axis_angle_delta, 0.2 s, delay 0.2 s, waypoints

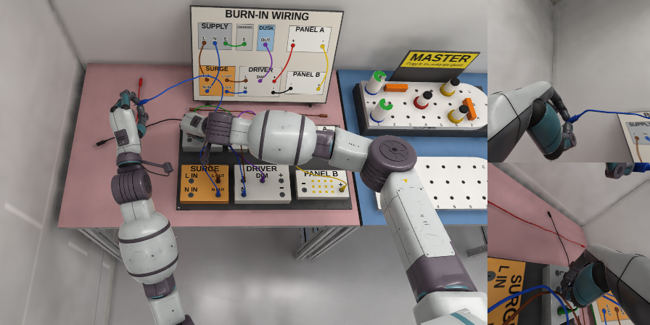R 810 91 97, 17 -25 -95, 76 65 -4, 0, tips 23 46 153, 34 63 154, 9 70 155. L 844 261 303, 85 -32 -41, -50 -30 -81, 0, tips 25 -45 133, 27 -69 135, 9 -56 78. Base. Camera 216 198 1201, 38 -18 -91, -28 -96 7

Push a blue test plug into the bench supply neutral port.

right position: 0.4 0.0 -1.1; rotation: 0.43 0.90 -0.04 0.3; gripper: 0.0; thumb: -0.1 0.7 -0.2; index: -0.1 -0.2 0.0; middle: 0.0 -0.4 -0.1
left position: 0.0 0.0 0.1; thumb: 0.2 -1.1 -0.5; index: 0.3 1.0 -0.5; middle: 0.0 0.1 0.1
base: 0.0 0.0 0.0
